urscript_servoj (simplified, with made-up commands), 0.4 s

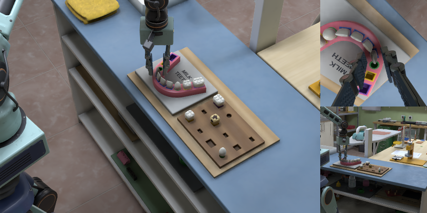R joints -36 66 -54 94 64 56 94, 562 -2 75, 0 1 -100, -69 72 1, 30. Torso joints 397. Base. Camera -233 -851 1239, 45 48 -76, 71 -70 -2
servoj([-0.6220, 1.1545, -0.9484, 1.6382, 1.1186, 0.9825, 1.6339])
rq_move(199)
set_torso([0.397])
set_base([0.000, 0.000, 0.0000])

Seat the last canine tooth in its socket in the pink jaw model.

servoj([-0.6039, 1.0824, -0.9665, 1.6609, 1.0522, 1.0022, 1.5060])
